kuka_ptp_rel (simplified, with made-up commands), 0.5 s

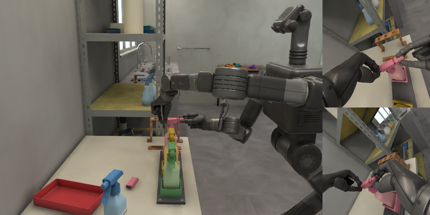R joints 20 8 -59 116 -68 -98 150, 454 -80 186, 99 13 -8, 13 -99 1, 2, tips 14 40 123, 26 58 127, 5 55 124, -10 43 56, -22 42 51. L joints 103 18 -103 79 104 -45 -5, 539 -44 192, 1 0 -100, -45 89 0, 0, tips 14 -43 124, 23 -50 125, 6 -53 125, -10 -41 61, -21 -41 55. Torso joints 294. Base. Camera 514 1098 564, 3 -96 -26, -100 -3 0

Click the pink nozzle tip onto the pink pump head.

R: PTP_REL {A1 0.62, A2 -0.70, A3 0.44, A4 -1.33, A5 0.39, A6 0.54, A7 0.23}
R: GRIP(0.0)
R: SET_index({index_x -0.3, index_y -1.3, index_z -0.4})
R: SET_middle({middle_x -0.2, middle_y -0.3, middle_z -1.2})
L: PTP_REL {A1 0.33, A2 0.08, A3 -0.21, A4 1.04, A5 -0.55, A6 0.28, A7 1.20}
L: SET_thumb({thumb_x -0.1, thumb_y 0.9, thumb_z 0.0})
